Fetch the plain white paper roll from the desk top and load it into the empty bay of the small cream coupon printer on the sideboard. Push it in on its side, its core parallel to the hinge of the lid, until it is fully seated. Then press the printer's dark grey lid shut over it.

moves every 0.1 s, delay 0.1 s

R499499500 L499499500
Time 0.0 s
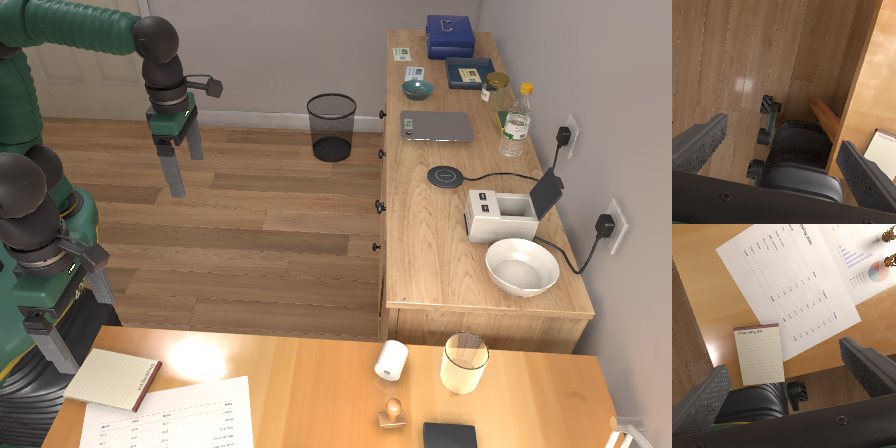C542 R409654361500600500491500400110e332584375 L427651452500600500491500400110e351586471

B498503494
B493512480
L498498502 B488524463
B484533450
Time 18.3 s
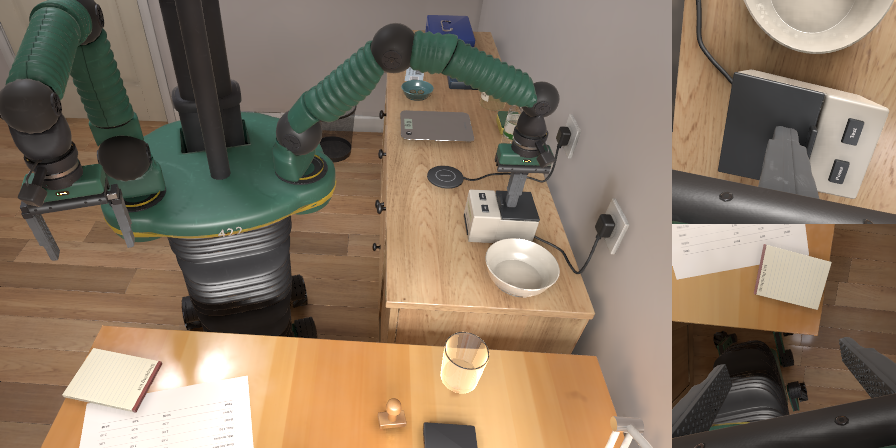C542 R396654405500600500403500475110e382584481 L602695483500600500400500507000e528605496

L492462501500500500540
L486460501500500500540
L480461502500500500540
L476465502500500500540
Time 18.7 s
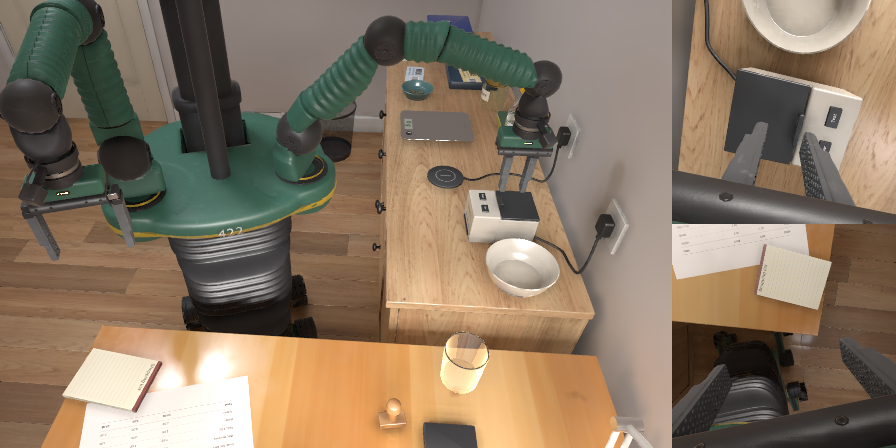C542 R396654405500600500403500475110e382584482 L599680483501600500400501507049e521599498

L477469502500500501540
L481475502501500501539
L489485502
hold
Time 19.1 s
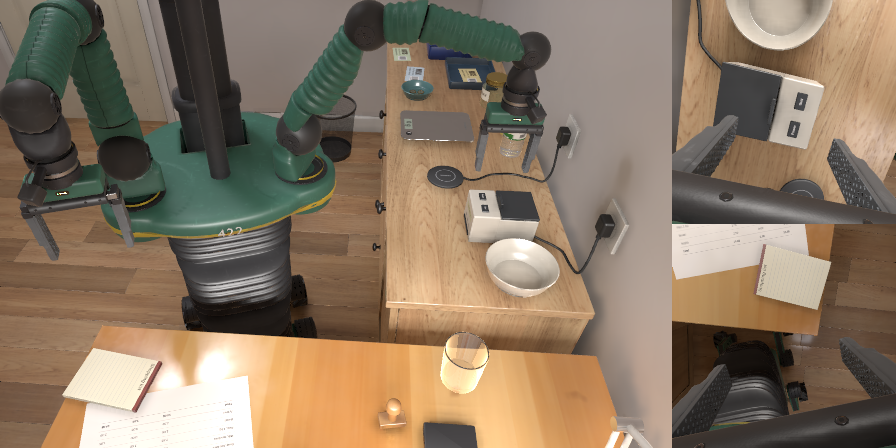C542 R396654405500600500403500475110e382584481 L591668484501600500400501507106e513594499

hold
hold
hold
hold
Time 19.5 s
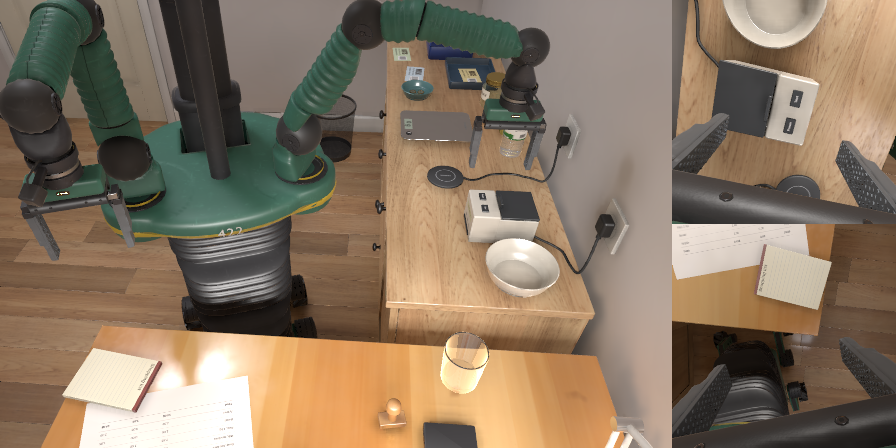C542 R396654405500600500403500475110e382584481 L590668484500600501400500507109e514594499

L498498500
hold
hold
hold
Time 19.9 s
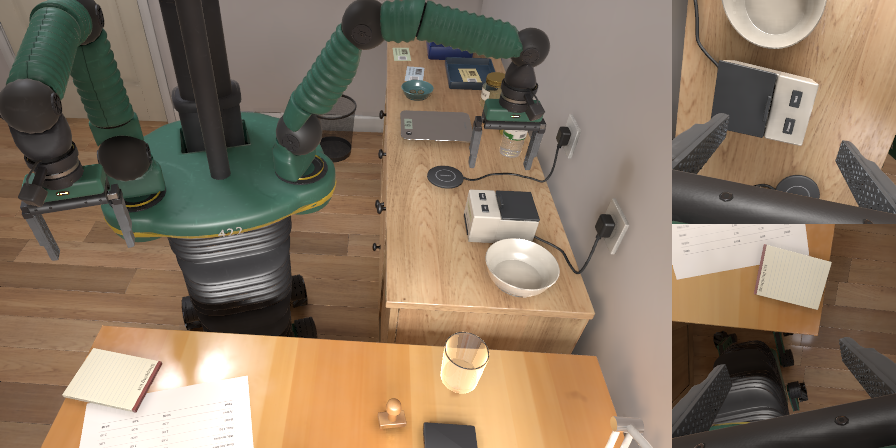C542 R396654405500600500403500475110e382584481 L590668484500600501400500507109e513594499

hold
hold
hold
hold
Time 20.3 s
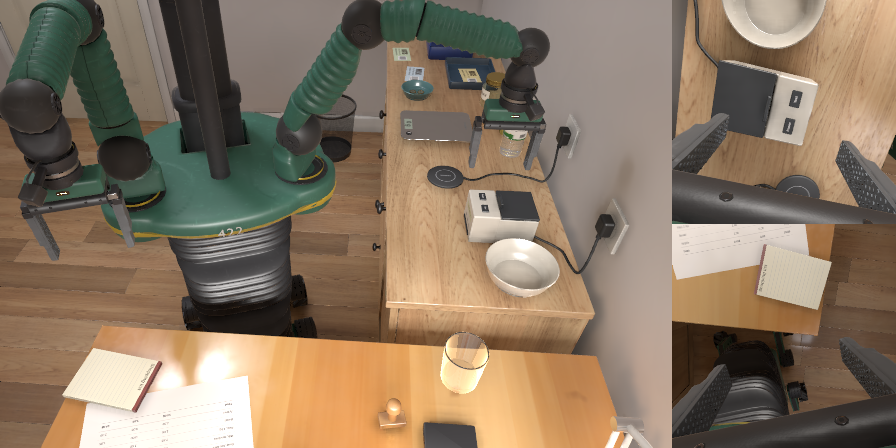C542 R396654405500600500403500475110e382584481 L590668484500600501400500507109e513594499

done
